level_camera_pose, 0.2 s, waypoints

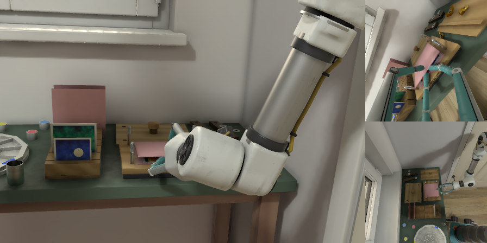R -11 334 812, -21 37 90, 8 93 -36, 13, tips 0 -13 200, 11 7 199, -11 7 199. Base. Camera 380, 2 30 95, 100 -5 0
R497584453479537590508593464013t500500500i500500500m500500500 B500500500

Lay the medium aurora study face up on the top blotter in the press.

R497583453480545587510589456013i501500500m499500500
